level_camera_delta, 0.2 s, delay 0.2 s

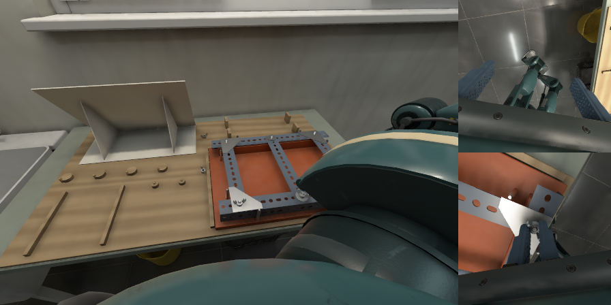R 358 387 291, 1 100 0, 70 -1 -71, 14. L -441 193 -119, 0 100 1, 22 -1 98, 110. Base. Head -39 43. Camera 482, 0 68 73, 100 0 0

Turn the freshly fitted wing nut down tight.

R500501500500592500523 L500500500 B500500500
